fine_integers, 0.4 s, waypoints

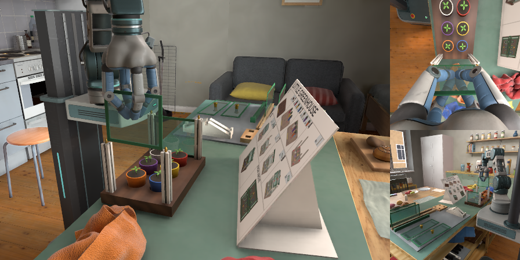R 431 -448 1040, 0 0 -100, 76 -65 0, 4, tips 0 -12 156, 12 0 156, 0 11 156, -11 0 156. Base. Camera 795 -989 1234, -35 87 -35, 93 38 1
43124,-44806,104013,-28554,-13085,-48,392,0,-1176,15589,1177,0,15594,0,1116,15625,-1108,0,15635,0,0,0

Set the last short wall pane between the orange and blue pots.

43535,-44766,103166,-28562,-13096,-52,0,0,2,14966,-688,0,14404,0,-849,14448,855,0,14368,8,0,-4
